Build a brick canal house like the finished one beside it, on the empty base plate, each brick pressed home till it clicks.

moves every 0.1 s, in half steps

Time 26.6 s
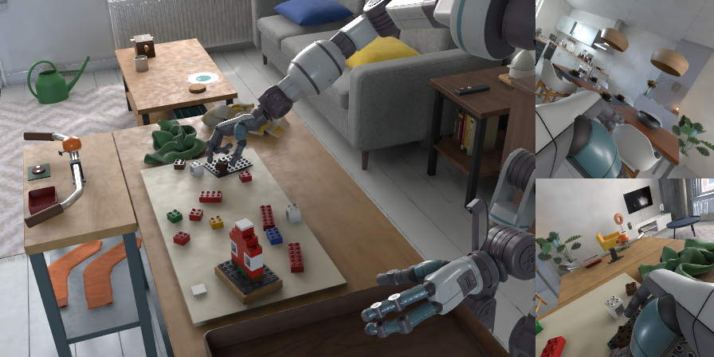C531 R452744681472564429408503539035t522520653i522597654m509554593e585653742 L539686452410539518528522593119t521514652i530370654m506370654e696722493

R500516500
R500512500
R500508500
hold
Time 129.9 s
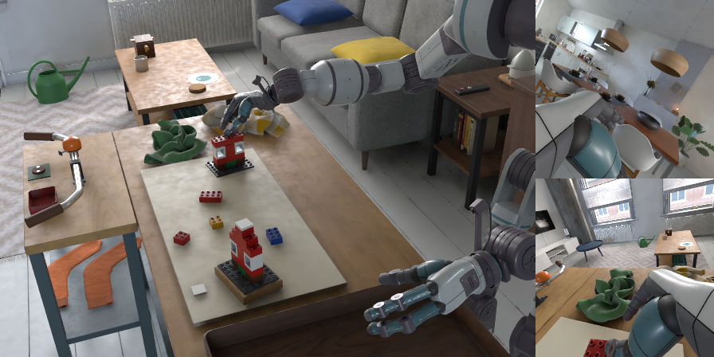C531 R457726696439574472461503592024t534528653i522590655m509554593e609696724 L540686452410539518528522593119t521514652i530370654m506370654e696722493

R505552506t486497501
R505554506t484496501
R503558507t476496500
R500556510t471496500
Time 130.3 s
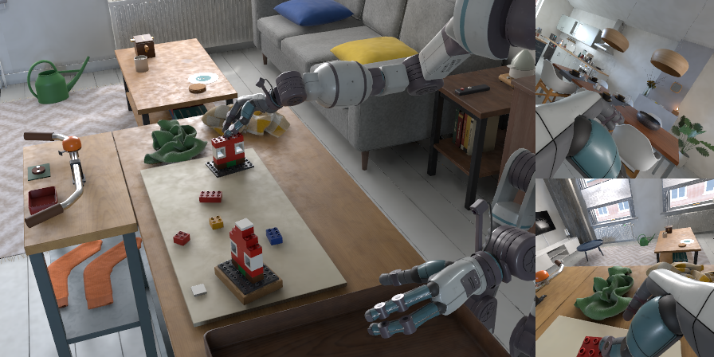C531 R459728697438573470460504592024t542528652i522590655m509554593e612698724 L540686452410539518528522593119t521514652i530370654m506370654e696722493

R496548508t466497500
R486526501t469496501e480496501
R475504492t461498499e464488503
R467484485t460499497e454484504
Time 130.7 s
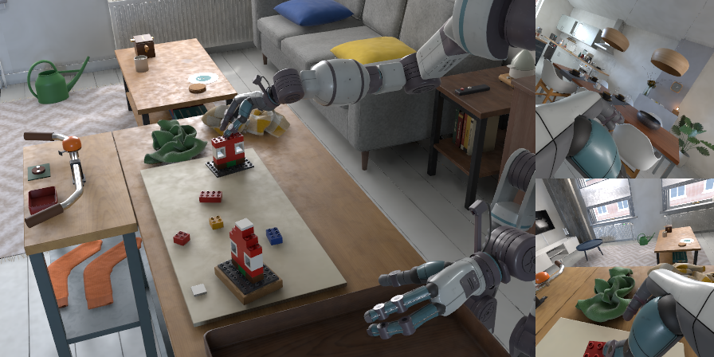C531 R456725696439573470461505592026t528526654i522590655m509554593e610697725 L540687452410539518528522593119t521514652i530370654m506370654e696722493

R468472482t465499496
R476474486t474499496
R484476490
R492484493t495499499
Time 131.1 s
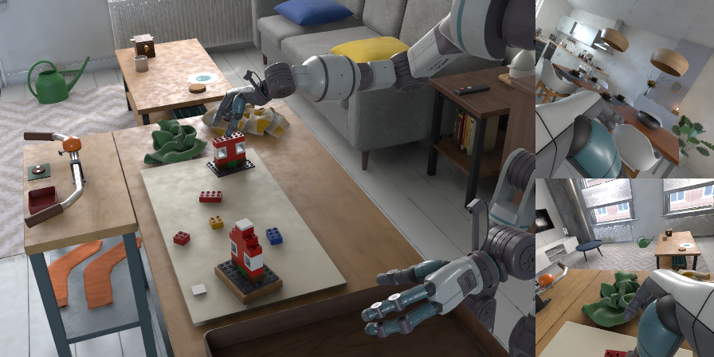C531 R452720694440575473461503592026t498526650i522590655m509554593e602695725 L539686452410539518528522593119t521514652i530370654m506370654e696722493

Rt509500502
R500498500t518501503
Rt519501503
Rt514501501
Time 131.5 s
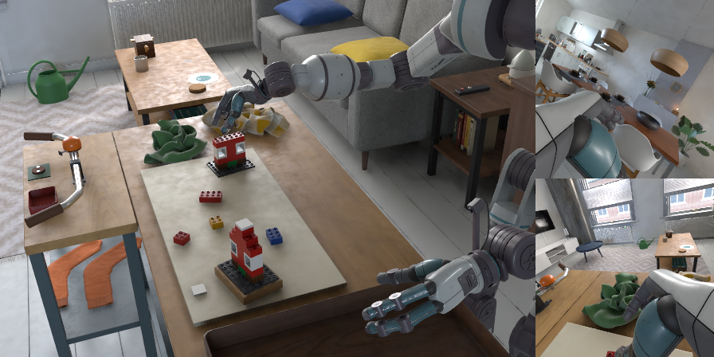C531 R452719694440576473461502592026t516526653i522590655m509554593e602694725 L539686452410539518528522593119t521514652i530370654m506370654e696722493

R500494497t507498500i500502499
R500482490t503495500i499506500
R496480470500504497500t501494500e475494497
R495490440501510494500e454504481
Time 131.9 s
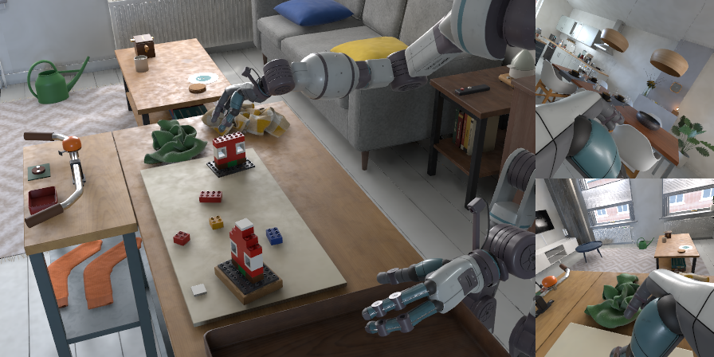C531 R451717692440576474462502592032t521522653i521595655m509554593e600694725 L539686452410539518528522593119t521514652i530370654m506370654e696722493

R492508411502518490500e430516458
R490524392503526487500e410526436
R488528386504532486500e396522425
R492530391503532485500e393512425
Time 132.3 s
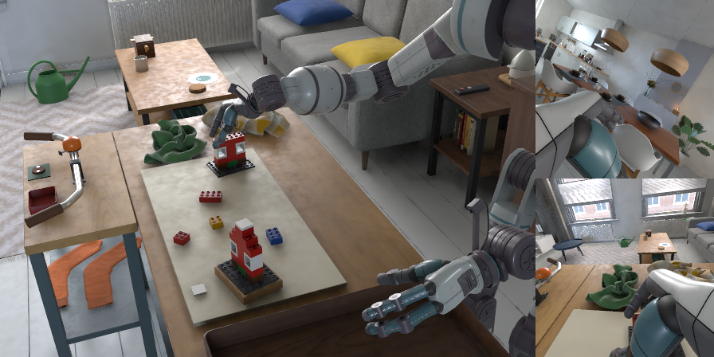C531 R449721670443581487481503598035t521520653i521596655m509554593e583698714 L539686452410539518528522593119t521514652i530370654m506370654e696722493

R493526395503530485500e401512416
R492526398503530485500e411522400
R492528398503530485500e421530384
R492538401503530485500e432532378
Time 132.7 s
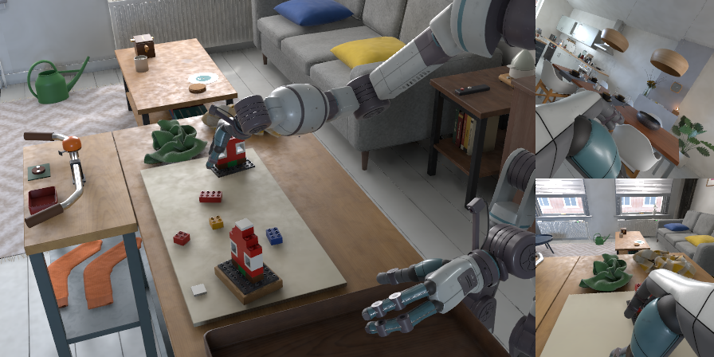C531 R448726651449586500502502600035t521520653i521596655m509554593e565702695 L539686452410539518528522593119t521514652i530370654m506370654e696722493

R491550409503528487500e445530378
R494560435502522490500e467526406
R497560464502514493500e489520439
R501550489e503514472
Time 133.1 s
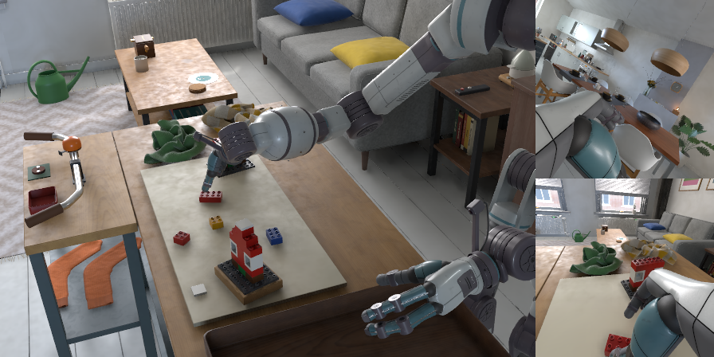C531 R446738639455589508516499599035t521520653i521596655m509554593e557707675 L539686452410539518528522593119t521514652i530370654m506370654e696722493

R503538497e508510491
R501520502
hold
hold
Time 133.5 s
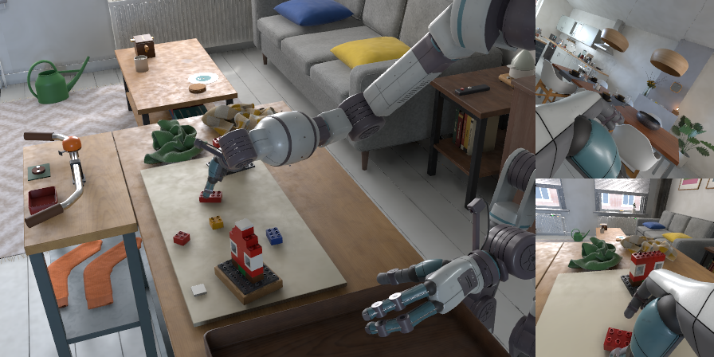C531 R447741639455589508516500599035t521520653i521596655m509554593e558709674 L539686452410539518528522593119t521514652i530370654m506370654e696722493

hold
R501502502
hold
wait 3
R498516501t500505500i500496500
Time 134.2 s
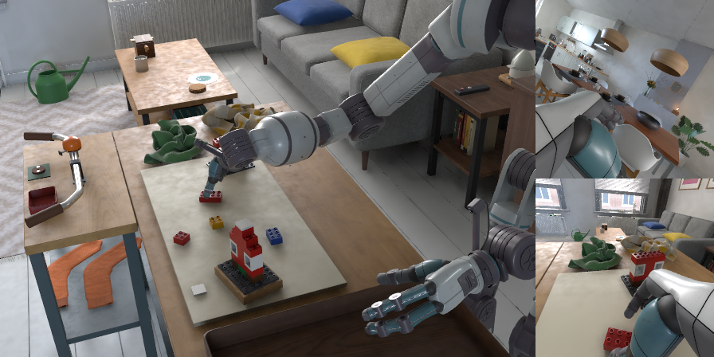C531 R447741639455589507516500599035t521520653i521596655m509554593e558709674 L539686452410539518528522593119t521514652i530370654m506370654e696722493

R498530501t500507500i501494500
R501536502i501493500
R500530500t500504500i501493500
R500520500t500503500i501493500
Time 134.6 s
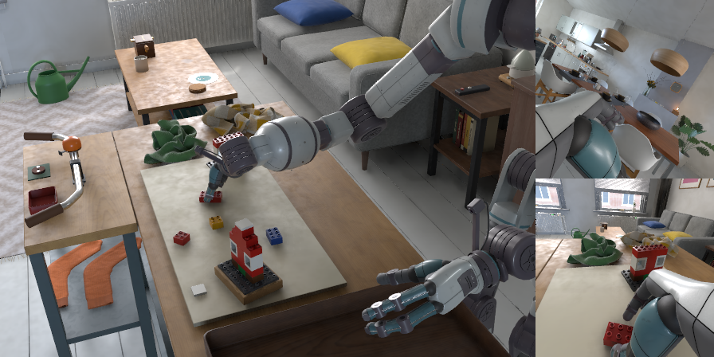C531 R446747640455589507516500599024t521527653i522589655m509554593e559710673 L539686452410539518528522593119t521514652i530370654m506370654e696722493

R500512500t500503500i501494500
R500504500t500504500i501494500
Rt500504500i501494500
Rt500504500i500494500
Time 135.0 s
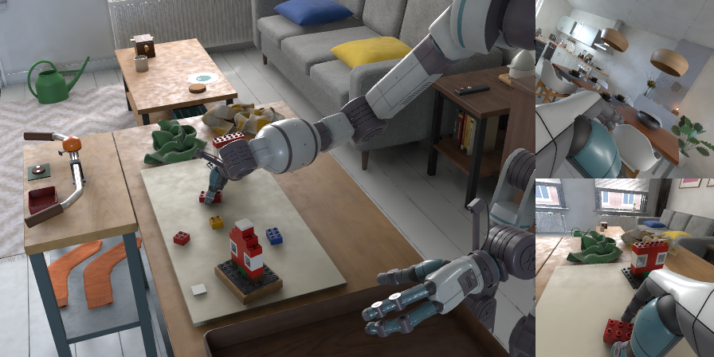C531 R446749640455589508516500599017t522530653i523581655m509554593e560711673 L539686452410539518528522593119t521514652i530370654m506370654e696722493

Rt500504500i500497500
Rt500504499i500496498
Rt500508498i501491497m500500496
Rt501512497i502488496
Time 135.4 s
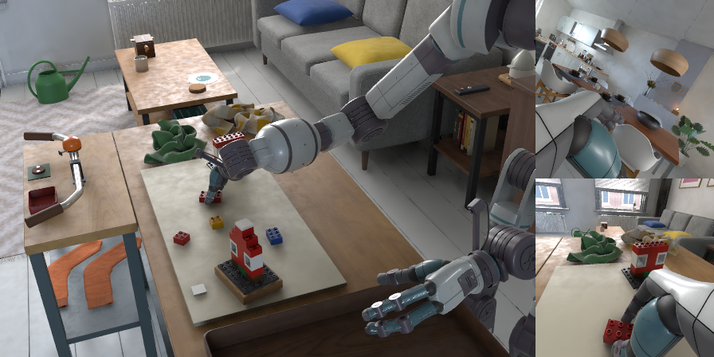C531 R446749640455589508516500599015t521531653i523579655m509554592e560711673 L539686452410539518528522593119t521514652i530370654m506370654e696722493

hold
Ri502488497m500500496
Rm500500496
Rm500500496
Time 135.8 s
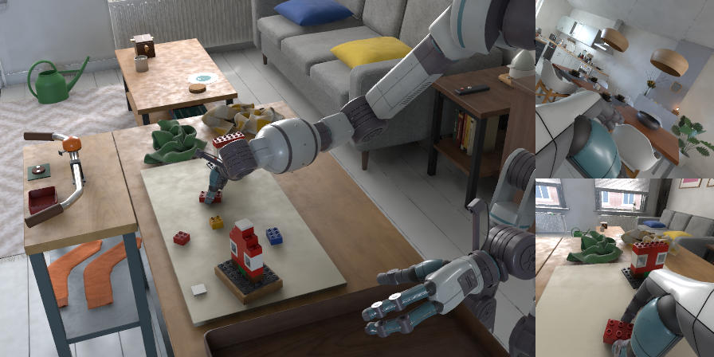C531 R446749640455589507516500599014t521532653i524579655m509555587e560711673 L539686452410539518528522593119t521514652i530370654m506370654e696722493

Rm500500496
hold
Rm500500496
hold
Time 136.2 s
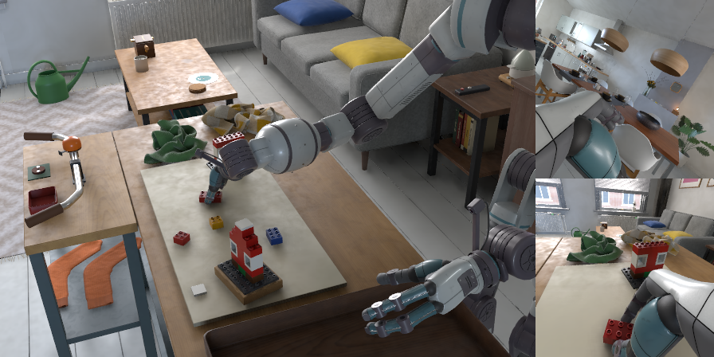C531 R446749640455589507516500599014t521532653i524579655m509555582e560711673 L539686452410539518528522593119t521514652i530370654m506370654e696722493

Rm500501497
hold
hold
R500484500
R501466504
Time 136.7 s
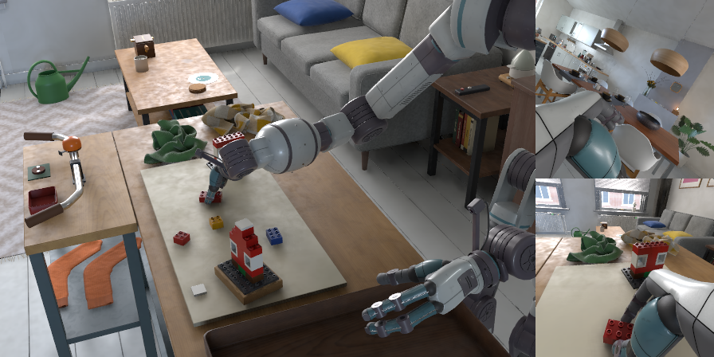C531 R447748640455589508516500599015t521532653i524579655m509556579e560710673 L539686452410539518528522593119t521514652i530370654m506370654e696722493

R504444520500492500500e497480538
R510434541499484498500e505472570
R515432570499476498500e523464605
R520440592499470498500e542458625
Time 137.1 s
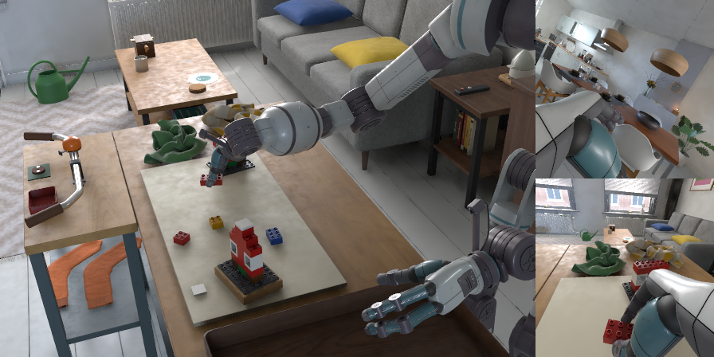C531 R448736647455589503506500600015t521532653i524579655m509556579e561705685 L539686452410539518528522593119t521514652i530370654m506370654e696722493

R522446603498466501500e555450635
R522446603498466501500e570464616
R525450604500466500500e584478594
R523448602500466500500e585476586
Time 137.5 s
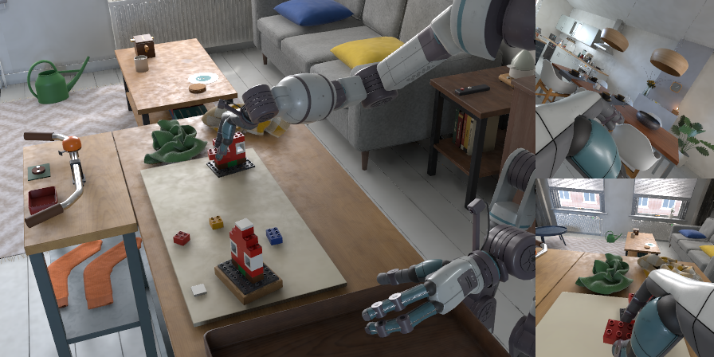C531 R453725667456589492483501598015t521532653i524579655m509556579e575698708 L539686452410539518528522593119t521514652i530370654m506370654e696722493

R521450599501468502500e581466584
R521460593500472500500e573466572
R516480577500480500500e563478549
R512504557500490500500e548492528
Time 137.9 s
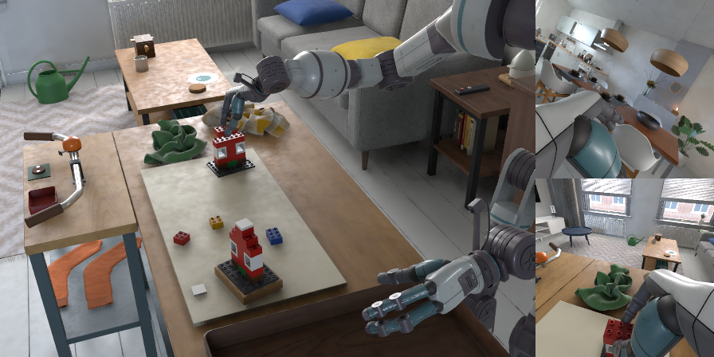C531 R458717684458589483463500593015t521532653i524579655m509556579e590692723 L539686452410539518528522593119t521514652i530370654m506370654e696722493

R507524531501496502500
R502526512
hold
R500508500
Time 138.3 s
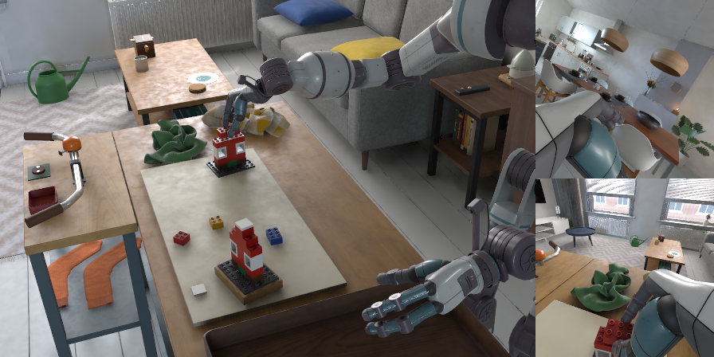C531 R459721688458589483461500592015t521532653i524579655m509556579e595693724 L539686452410539518528522593119t521514652i530370654m506370654e696722493

hold
hold
hold
R499502498499502498500
R497504500497502497500
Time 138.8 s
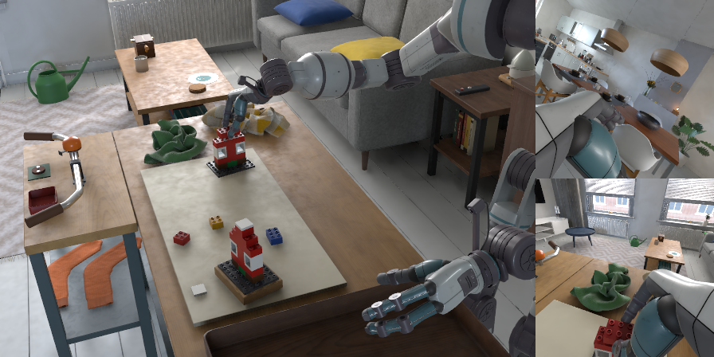C531 R459721689458589483462500592015t521532653i524579655m509556579e594693723 L539686452410539518528522593119t521514652i530370654m506370654e696722493

R497504500
R498504501
R500506500
R500508500
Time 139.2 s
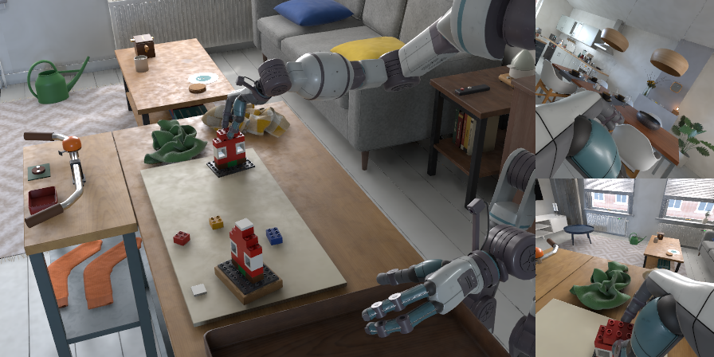C531 R458722688459589482462501593015t521532653i524579655m509556579e594693723 L539686452410539518528522593119t521514652i530370654m506370654e696722493

R500508500
R500508500
hold
R500508500
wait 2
Rt501506499i501494499
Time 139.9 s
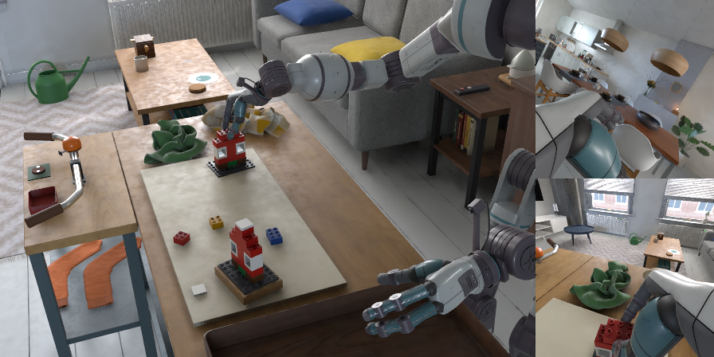C531 R458723688459589482462501593015t522532653i524579655m509556579e594694723 L539686452410539518528522593119t521514652i530370654m506370654e696722493

R500506500t499500500i500499500
R500504500t500499500i500501500
R500500500
R500486500t500499500i500501500e497492505
R500468500t500499500e493488508
R498458507t500495500i499505500m500500501e492486509
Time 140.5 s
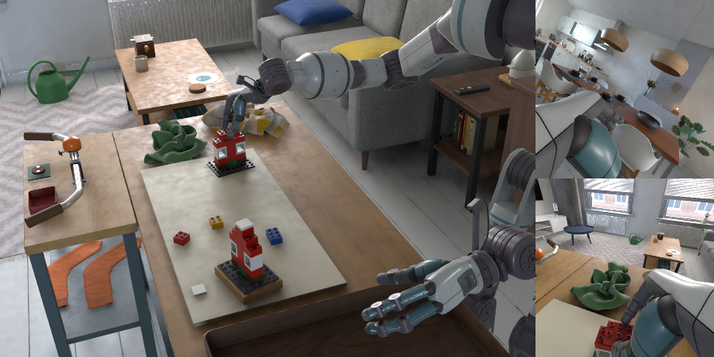C531 R458720688459589482462501593018t522530653i524581655m509556579e594693723 L539686452410539518528522593119t521514652i530370654m506370654e696722493

R494464515t500494500i499508500m500499506e493488508
R489478527t500496500m500500507e496488508
R485492533t499500500i499504500m500500507e501492507
R490506529501500502500t500501500m500500507e504496505
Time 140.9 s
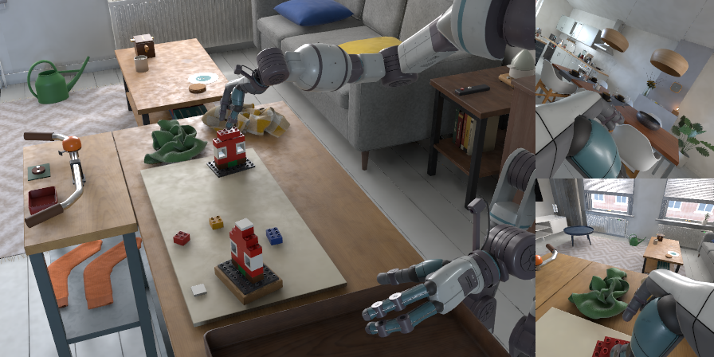C531 R457715693459589482462501593026t521525653i523589655m509555586e593690725 L539686452410539518528522593119t521514652i530370654m506370654e696722493

R494514518m500499506
R498518507t500501500
R498520501
R503524500m499500501
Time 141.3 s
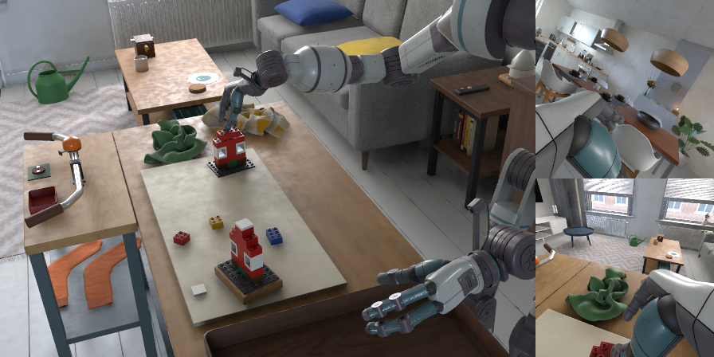C531 R456718695458589482462501593024t521527653i522589655m509554592e594691725 L539686452410539518528522593119t521514652i530370654m506370654e696722493

R505532503
R508540507
R506544508
R505550506t494499501e514506501
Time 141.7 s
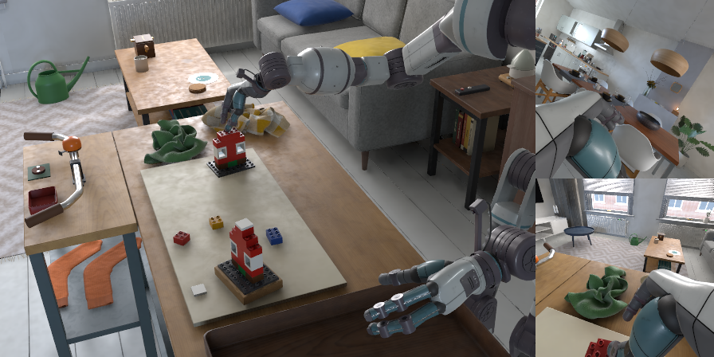C531 R457720696458589481462501592023t528528653i522589655m508554592e596693724 L540686452410539518528522593119t521514652i530370654m506370654e696722493

R505552506t490498501
R502552509t487498501
R496546508t485497501
R484524503t483496501
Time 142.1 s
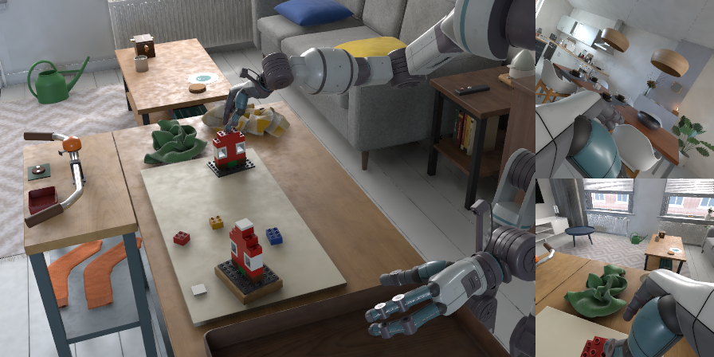C531 R459721696457588479462503592023t534528653i522589655m508554592e598693725 L540686452410539518528522593119t521514652i530370654m506370654e696722493

R475500494t481496501
R470480488t479497500e458482498
R473468486t481499499e460478501
R486472489
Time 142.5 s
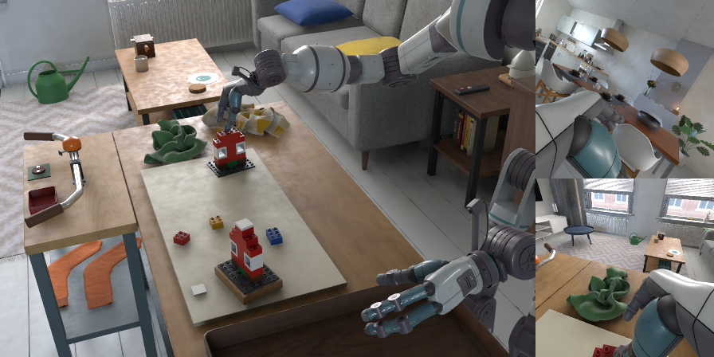C531 R455718695458589481462502593026t516525654i522589655m508554592e592691725 L539686452410539518528522593119t521514652i530370654m506370654e696722493

Rt503501500
Rt510501500
Rt511501500
Rt507501500
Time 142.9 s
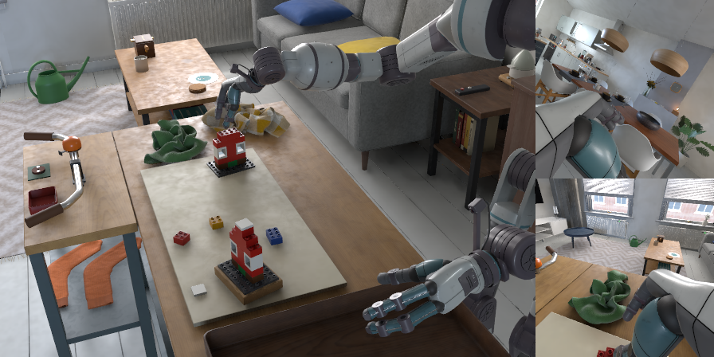C531 R454715694458589482462501593025t518526653i522589655m508554592e591690725 L539686452410539518528522593119t521514652i530370654m506370654e696722493

hold
R502500499t501499500i499502500
R498494488t500495500i499505500
R494492474t500493500i499507500
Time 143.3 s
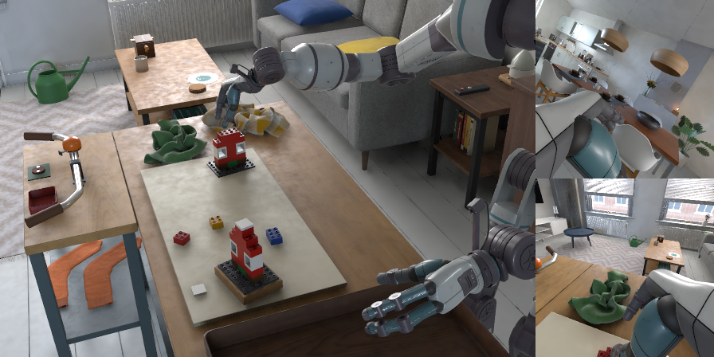C531 R454715694458589483462500593027t521525653i522591655m508554593e590690725 L539686452410539518528522593119t521514652i530370654m506370654e696722493

R489500448
R484512426498496501500e464502480
R481522407497490503500e466506476
R480526398495484504500e470510475
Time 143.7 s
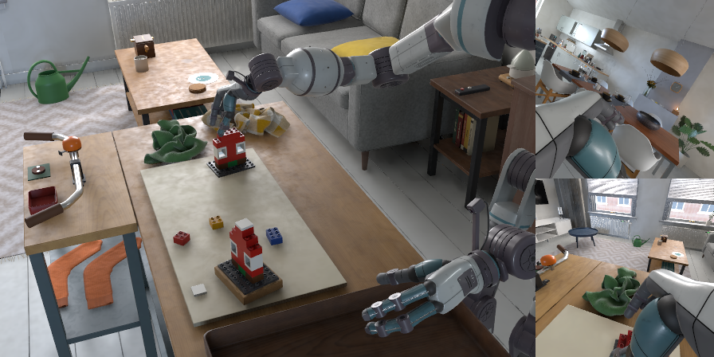C531 R451715683458589482461501592034t521520653i521596655m508554593e584690721 L539686452410539518528522593119t521514652i530370654m506370654e696722493

R480528395494480505500e475516472
R480528395492478506500e476516473
R479526394492478509500e478518469
R479528394493480508500e475518466
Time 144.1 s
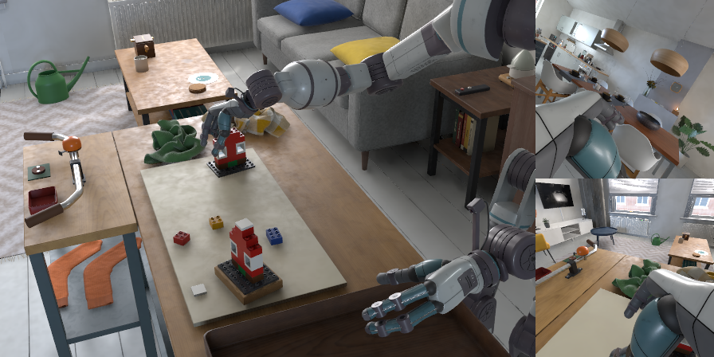C531 R446721659458586472447502585035t521520653i521596655m508554593e578693715 L539686452410539518528522593119t521514652i530370654m506370654e696722493

R479526394492480506500e475520463
R480528395492478506500e476522460
R480530395492478506500e477524459
R479528394492478509500e476524455
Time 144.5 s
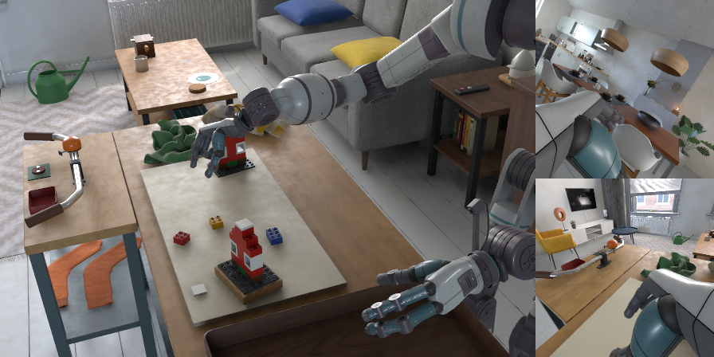C531 R441727637459583462436503577035t521520653i521596655m508554593e572697707 L539686452410539518528522593119t521514652i530370654m506370654e696722493

R479528394492480509500e477524452
R479530394492480506500
R479528394492478506500
R477528395492478506500
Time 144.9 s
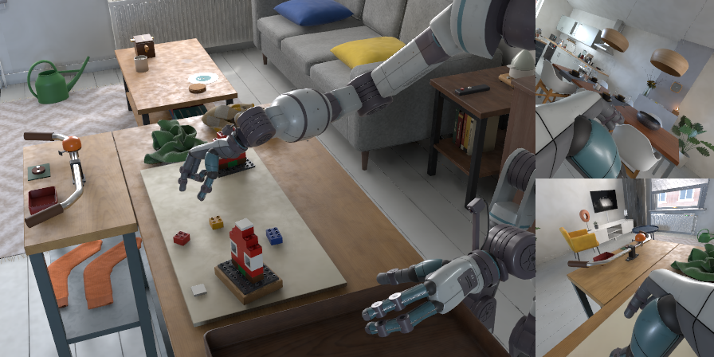C531 R437732615461579453425503566035t521520653i521596655m508554593e567702697 L539686452410539518528522593119t521514652i530370654m506370654e696722493

R479526401493482508500e479522442
R480526405495486507500e479520442
R484526420495490504500
R488528435
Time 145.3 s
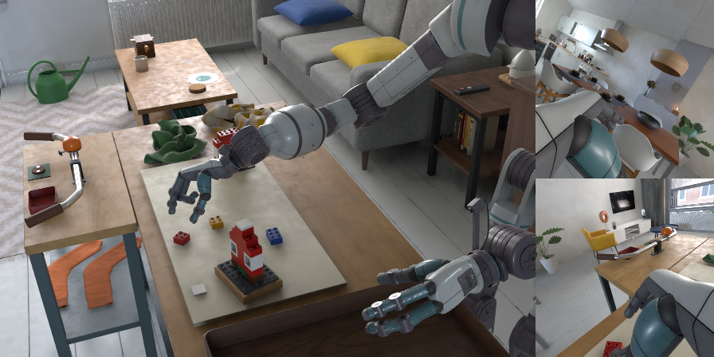C531 R433736598463576447419502559035t521520653i521596655m508554593e562706685 L539686452410539518528522593119t521514652i530370654m506370654e696722493

R493526459
R498524478
R499516496
hold
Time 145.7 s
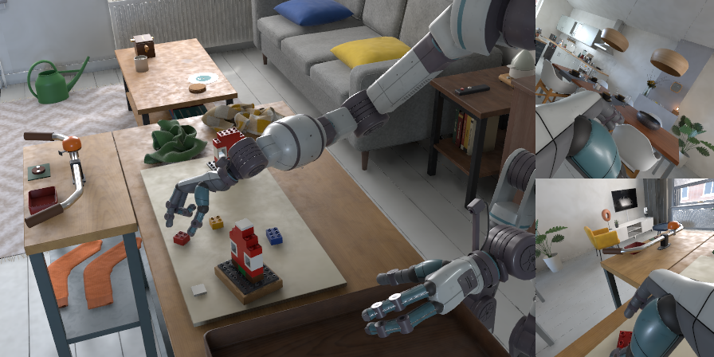C531 R431741591464576446418502558035t521520653i521596655m508554593e561709679 L539686452410539518528522593119t521514652i530370654m506370654e696722493

hold
hold
hold
R500514500t500505500i500496500
R500526500t500507500i500494500
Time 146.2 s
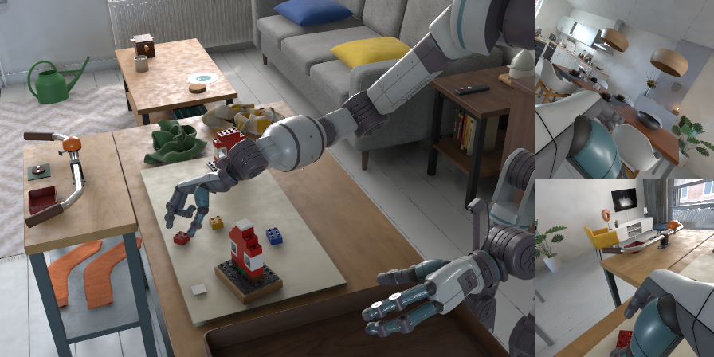C531 R431743591464576446418502558032t521522653i521594655m508554592e562709679 L539686452410539518528522593119t521514652i530370654m506370654e696722493

R502534499
R502528499501500502500t500504500i501494500
R501522502t500504500i501493500
R500512500
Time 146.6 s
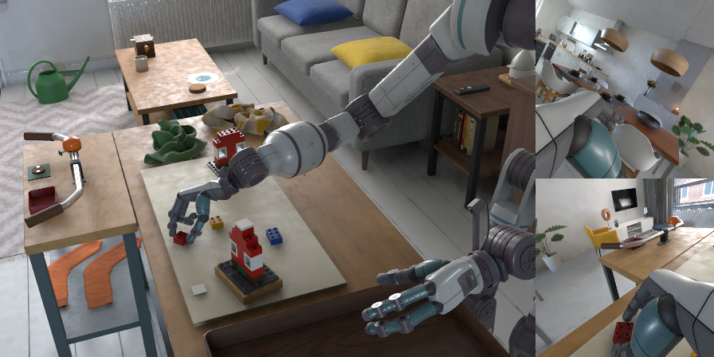C531 R431748591463576446418502558022t521528653i523587655m508554592e563711678 L539686452410539518528522593119t521514652i530370654m506370654e696722493

R500504500t500504500i500494500
Rt500504500i500494500
Rt500504500i501494500
Rt500504500i501493500
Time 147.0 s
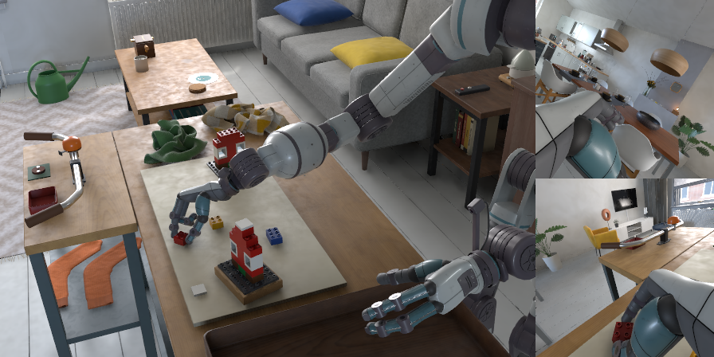C531 R431749591463576446418502558016t521531653i523581655m508554592e564711677 L539686452410539518528522593119t521514652i530370654m506370654e696722493

Rt500501499i500497499
Rt501506499i501493498m500500499
Rt501511498i502490497m501500496
Rt501513497i502489497
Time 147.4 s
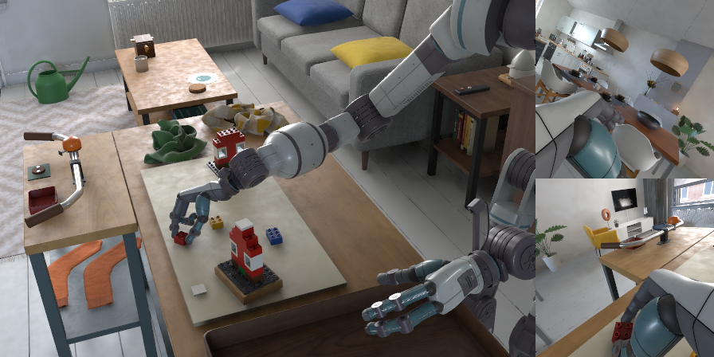C531 R431749591463576446418502558014t522532653i524579655m509554590e564711677 L539686452410539518528522593119t521514652i530370654m506370654e696722493

Rt501513497i502488497m500500496
Rm500500496
Rm500500496
Rm500500496
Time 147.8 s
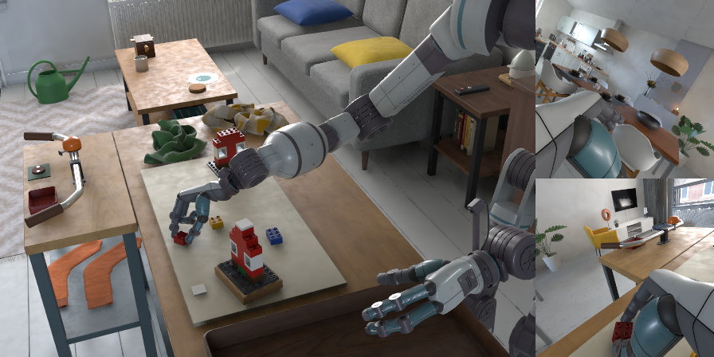C531 R431749591463576446418502558014t522533653i524580655m509554585e564711677 L539686452410539518528522593119t521514652i530370654m506370654e696722493

hold
R500492500m500500496e495492507
R501478502
R503456513m500500496
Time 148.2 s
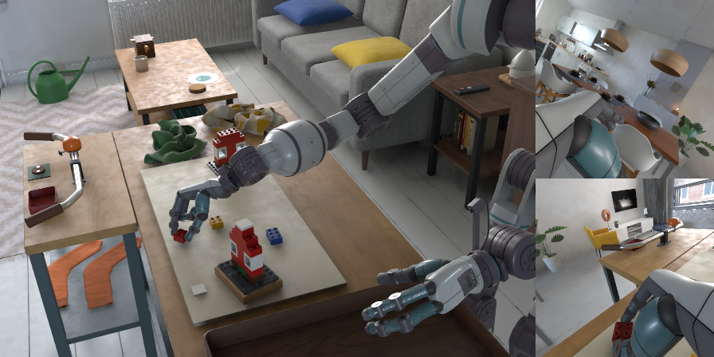C531 R431746591463575446418502558014t522533653i524580655m509554581e563710678 L539686452410539518528522593119t521514652i530370654m506370654e696722493

R509444534500502500500
R515440560500508500500m500501498
R524450584500514500500e523480566
R529464600500518500500
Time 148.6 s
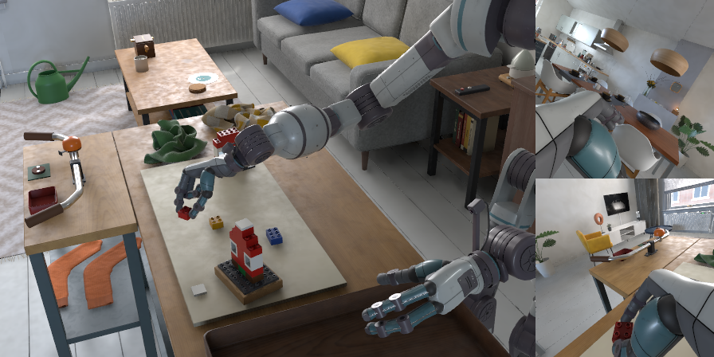C531 R435735604459576449422501563014t522533653i524580655m509555579e565707688 L539686452410539518528522593119t521514652i530370654m506370654e696722493

R530472607500520500500
R530472607499520498500e545488562
R529472605500520500500e543486560
R529472605500520500500e544486554
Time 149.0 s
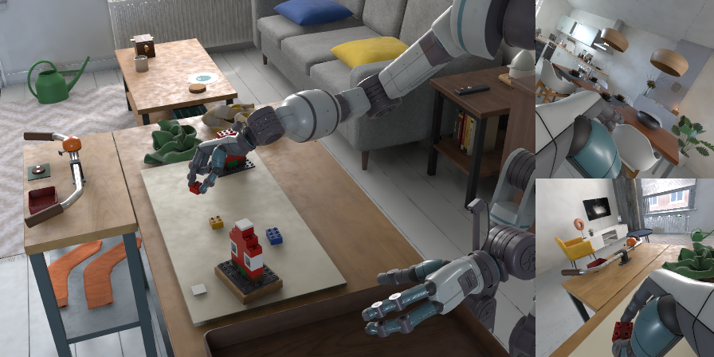C531 R442729625453575454432502573014t522533653i524580655m509555579e574704701 L539686452410539518528522593119t521514652i530370654m506370654e696722493

R530474607502522499500e546488550
R530472607502522499500e546488545
R530474607502522499500e548490543
R530474607500522500500e550490539
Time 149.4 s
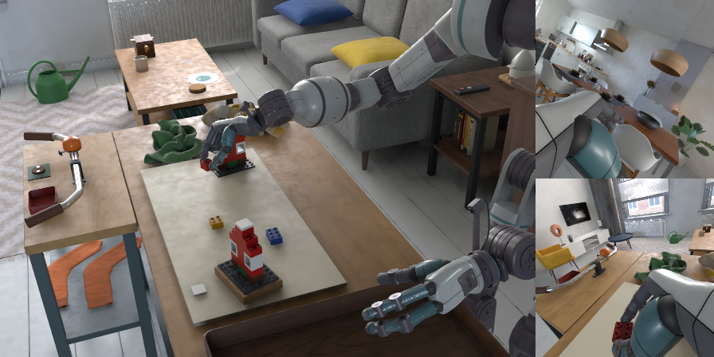C531 R448724647447575462443502582014t522533653i524580655m509555579e584702710 L539686452410539518528522593119t521514652i530370654m506370654e696722493

R530474607500522500500e549492535
R529472605500522500500t502512498e548492531
R530476607502522499500e548494528
R527474604502520499500e547494526
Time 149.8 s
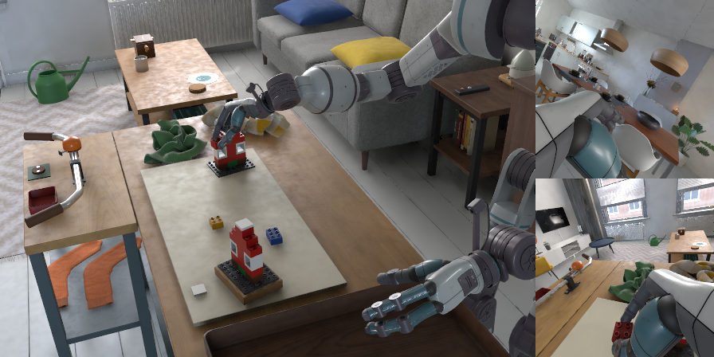C531 R454718668442575469456502590014t522533653i524579655m509555579e595700717 L539686452410539518528522593119t521514652i530370654m506370654e696722493

R528476601502516499500e546492525
R523480589500512500500e546492525
R520488576e540490521
R514500556e531492516
